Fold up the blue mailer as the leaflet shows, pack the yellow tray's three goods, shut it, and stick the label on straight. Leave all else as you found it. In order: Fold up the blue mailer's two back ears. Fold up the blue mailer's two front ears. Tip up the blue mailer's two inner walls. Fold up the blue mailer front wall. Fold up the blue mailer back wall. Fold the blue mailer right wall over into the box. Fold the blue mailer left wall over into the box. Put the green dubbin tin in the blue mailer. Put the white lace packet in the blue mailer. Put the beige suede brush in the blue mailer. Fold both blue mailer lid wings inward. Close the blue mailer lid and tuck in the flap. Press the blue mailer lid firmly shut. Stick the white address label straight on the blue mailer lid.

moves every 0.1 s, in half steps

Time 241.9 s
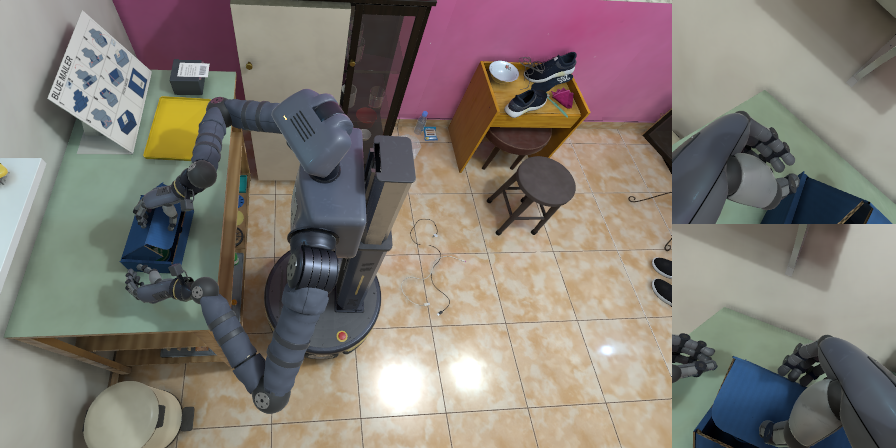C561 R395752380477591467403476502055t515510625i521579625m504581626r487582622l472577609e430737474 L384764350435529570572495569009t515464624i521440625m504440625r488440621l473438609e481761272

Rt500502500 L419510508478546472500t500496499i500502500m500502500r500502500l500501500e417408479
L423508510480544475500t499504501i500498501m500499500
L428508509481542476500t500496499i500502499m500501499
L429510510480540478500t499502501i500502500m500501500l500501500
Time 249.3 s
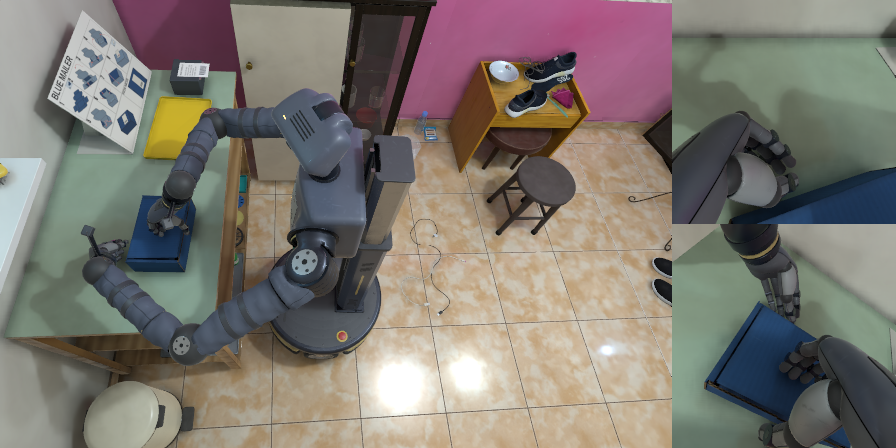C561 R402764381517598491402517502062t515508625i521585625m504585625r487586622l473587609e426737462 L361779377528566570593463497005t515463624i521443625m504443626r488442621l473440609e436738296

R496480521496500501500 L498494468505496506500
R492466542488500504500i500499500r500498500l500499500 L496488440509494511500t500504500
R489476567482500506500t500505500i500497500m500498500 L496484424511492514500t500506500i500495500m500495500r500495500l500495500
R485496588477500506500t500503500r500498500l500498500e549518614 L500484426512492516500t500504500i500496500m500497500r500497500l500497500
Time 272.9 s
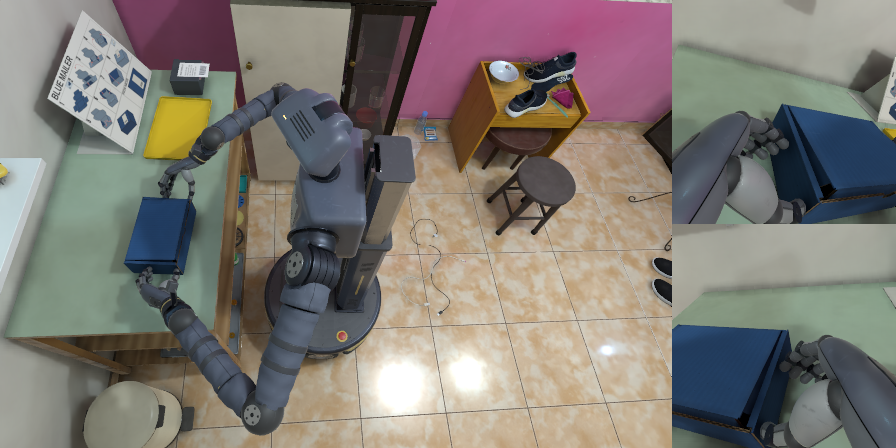C561 R396777420495572430400500507061t514509624i521586625m504585625r487586622l472588609e474753513 L396779355495550586600500506060t512491624i521416625m504415625r488414621l472412609e480742261

R502512503t506497501i502498501 L500502503
R502508506 L500502497
R502504512i499500500 L500502490498500501500
R498496517 L500500484t503502501i500499500e499478493
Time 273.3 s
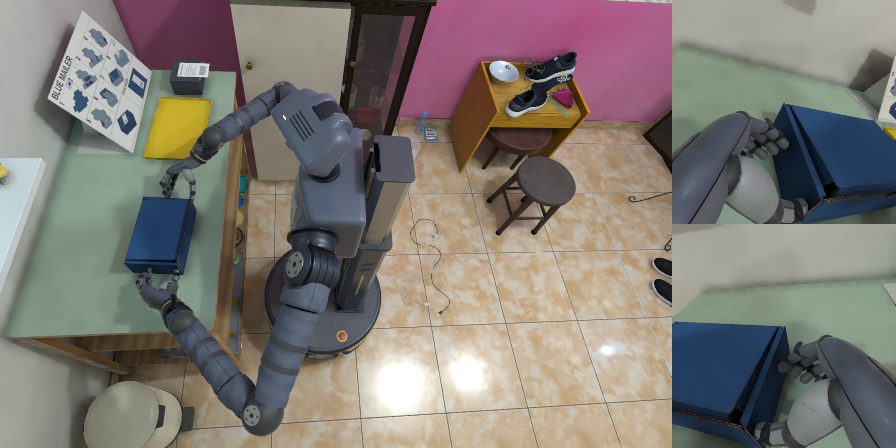C561 R396778422496571430400500507063t520507625i522584625m504585625r487586622l472588609e476753514 L396779354496551586600500505061t514491624i521416625m504415625r488414621l472412609e480741261

R490466516510496497500t498500500i498501500 L499500483
R482438506522492493500t496501499 L499500483t500501500
R484432492528490490500 L499500483
R493442478529492492500 L499500483
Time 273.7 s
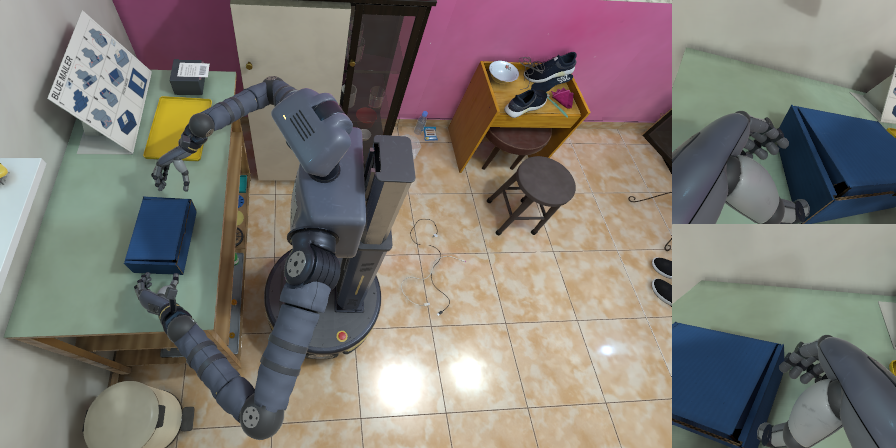C561 R393768423502580440400504502063t516508624i521585625m504585625r487586622l472588609e467747513 L396779351495551586600500506063t515492624i521415625m504415625r488414621l472412609e481737259

R505462455531494494500t499501500
R518482432532496495500e413492439 L500498497
R522492419532496498500
R523494413532496498500
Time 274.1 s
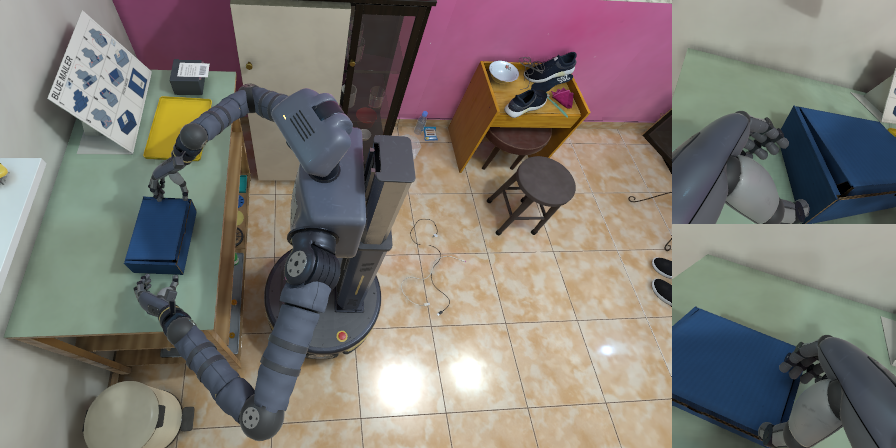C561 R397763408507593463400507499062t516508624i521585626m504585625r487586622l472588609e449745500 L396779350495551586600500505063t515492624i521415625m504415625r488414621l472412609e481735259

R525496412532498495500
R526496413532498495500
R526496413532498498500
R525496419529498498500e443460392
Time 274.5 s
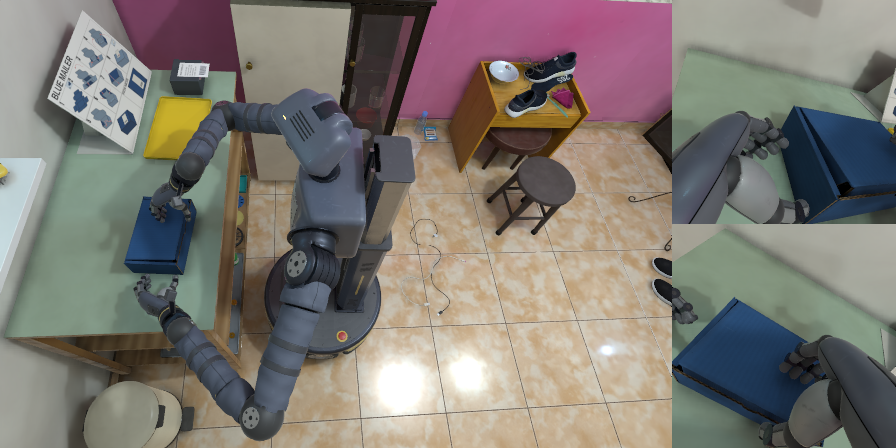C561 R403763390510599486401510500062t516508624i521585626m504585625r487586622l472588609e432742476 L396779350495551586600500505063t515492624i521415625m504415625r488414621l472412609e481735259

R514498450519498498500e466464438
R504500486
hold
hold
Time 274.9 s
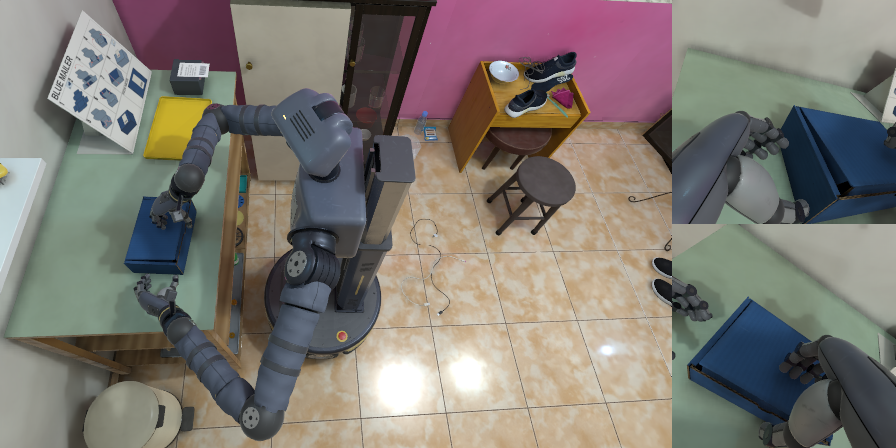C561 R404763387511599492401511500062t516508624i521585626m504585625r487586622l472588609e428737467 L396779350495551586600500505063t515492624i521415625m504415625r488414621l472412609e481735259

hold
hold
R500498497
hold
